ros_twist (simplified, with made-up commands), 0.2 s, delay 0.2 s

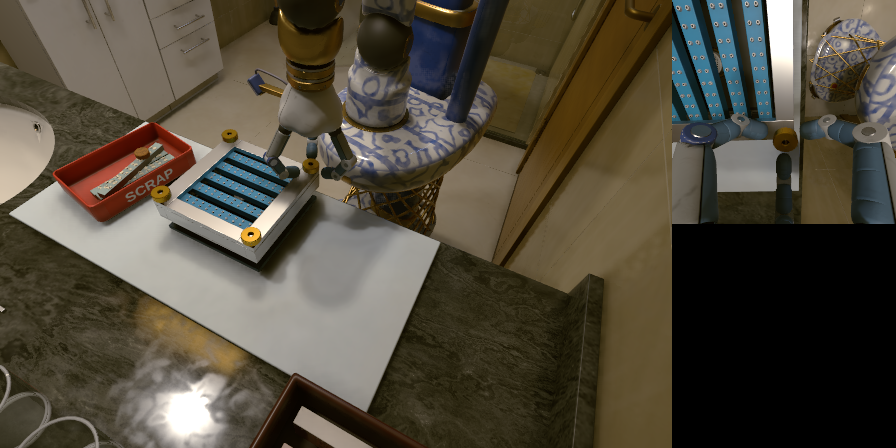R 401 112 83, 1 0 -100, -94 34 -1, 39, tips 0 -28 133, 24 13 133, -24 14 132. Camera 722 414 481, -51 -39 -77, -65 76 4

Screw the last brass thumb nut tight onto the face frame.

twist: {linear: {x: 0.000, y: 0.000, z: 0.000}, angular: {x: 0.00, y: 0.00, z: 0.00}}
gripper: {position: 0.027}
thumb: {thumb_x: 0.000, thumb_y: 0.008, thumb_z: 0.000}
index: {index_x: -0.004, index_y: -0.005, index_z: 0.000}
middle: {middle_x: 0.005, middle_y: -0.003, middle_z: 0.000}
